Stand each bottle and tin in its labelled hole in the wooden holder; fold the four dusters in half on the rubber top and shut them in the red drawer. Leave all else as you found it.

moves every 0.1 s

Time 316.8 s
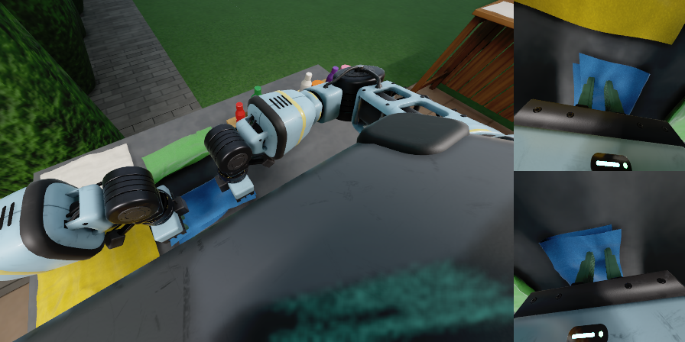C561 R486621298500600500551500414019e555564334 L450621274500600500449500586019e386562231 E469561

R500501506500496500500 L504502501500496500500
R500501506500496500500 L504502500500496500500
R501501505 L503501500
R501501504500498500500 L503501500500498499500
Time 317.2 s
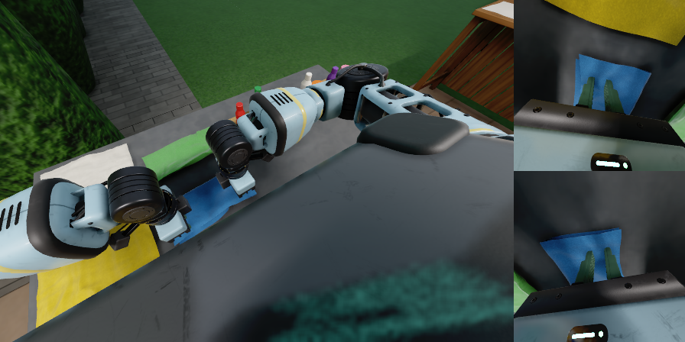C561 R487621300500600500556500417019e556563334 L452622274500600500444500583019e387562232 E469561

hold
hold
hold
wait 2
R500496500 L500497500
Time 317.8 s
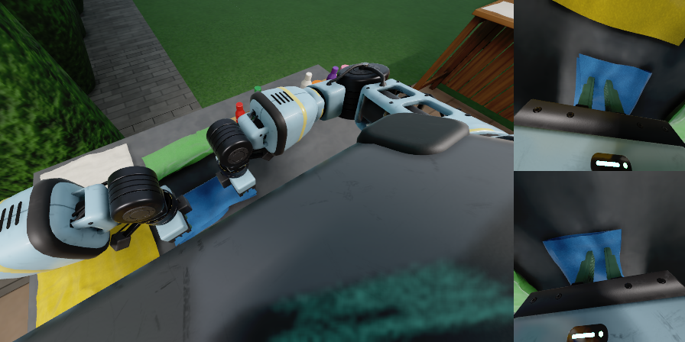C561 R487621301500600500557500418019e556563334 L452622274501600500443501582019e387563232 E469561

R500490500501500500503 L500492500500500500503
R500483500 L500487500
R501478498500500500507 L500482499500500500505
R503477491500501500500 L501479497500501500500
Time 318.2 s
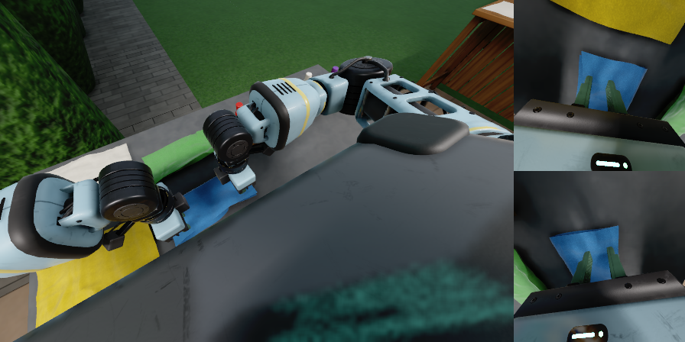C561 R487614300500600500557500418029e556560335 L453616274501600500443501582027e386560233 E469561

R506479485500502500510 L502478494500501501511
R509483479500502500500 L503480490500502501500
R511487476500502499507 L505483487500503500508
R509490478500502499500 L505486486500502500500
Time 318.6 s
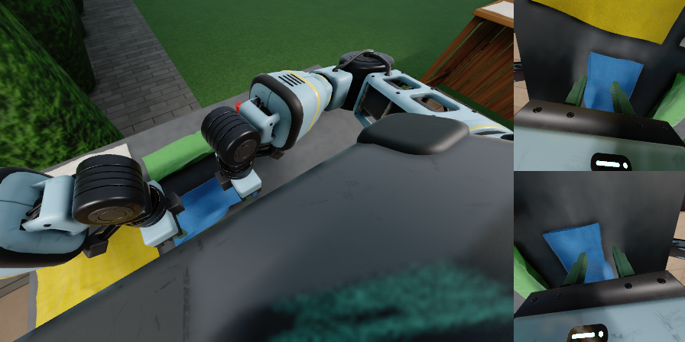C561 R491606292500600501554501416046e554557335 L454607270500600500446500584046e386556233 E469561

R507492482500502500504 L504489487500502500504
R506494486 L503492490500502500500
R505496491 L502495494
R502499495 L501498497
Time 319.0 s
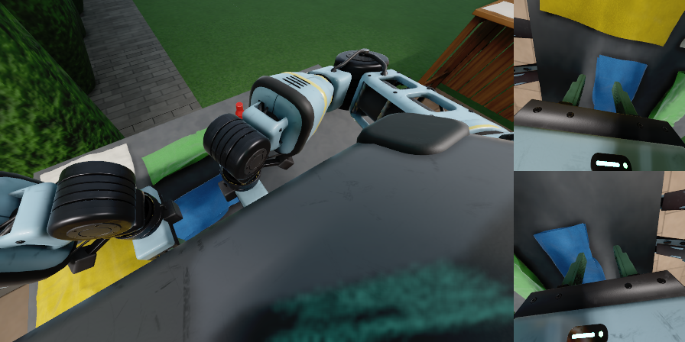C561 R493603286500600501552501415050e552557335 L456603265500600500448500585050e385554233 E469561

hold
R500500500
hold
R500500500500501500500
B500505500
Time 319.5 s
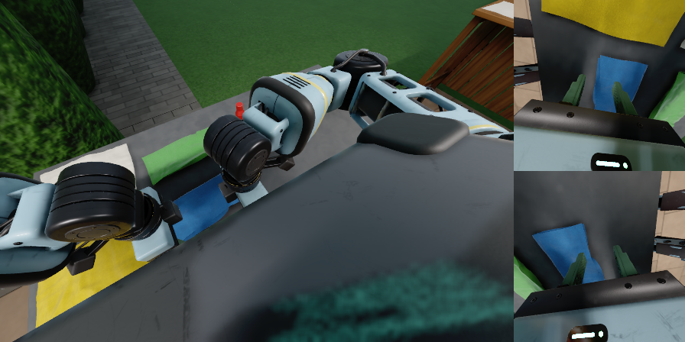C561 R493603285500600501552501415050e551557335 L456603265500600500448500585050e385554233 E469561

B500513500
B500521500
B500526500
B500528500
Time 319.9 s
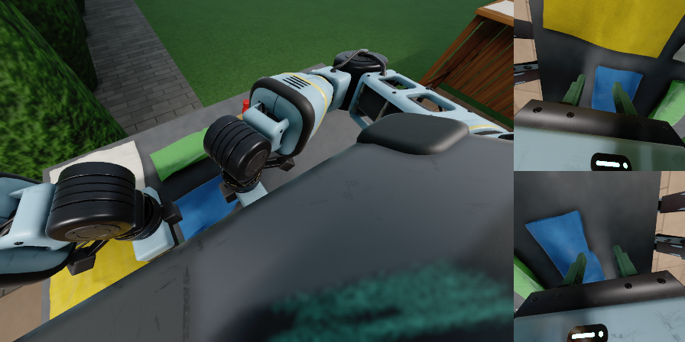C561 R493603285500600501552501415050e550557334 L456603265500600500448500585050e384554232 E469561

B501527500
B501523500
B500516500
R501500501 B500507500
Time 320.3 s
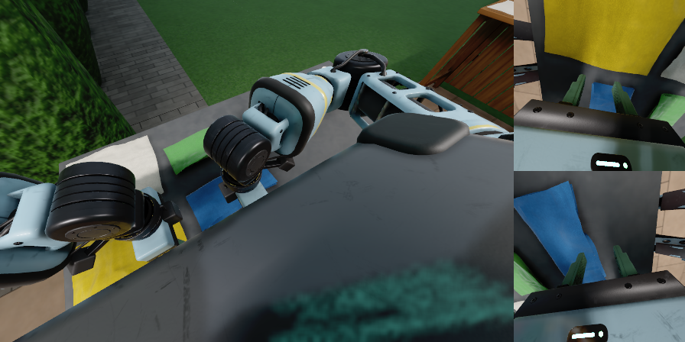C561 R494603285500600501552501414050e552557335 L456603265500600500448500585050e386554233 E469561

hold
B500500500
B500501500
B500503500
